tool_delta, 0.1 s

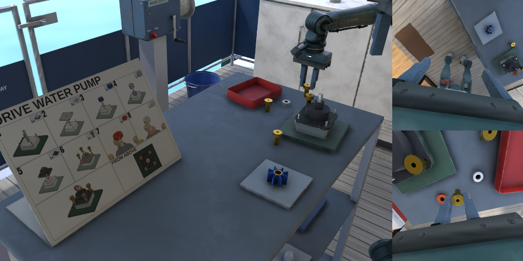R 379 554 1190, 1 100 1, -75 0 66, 26. L 334 242 614, 0 100 0, -9 0 100, 110. Base. Camera 1510, 0 53 85, 100 -1 0

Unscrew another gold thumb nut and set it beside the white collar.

R498505525500501544490 L500500500 B500500500
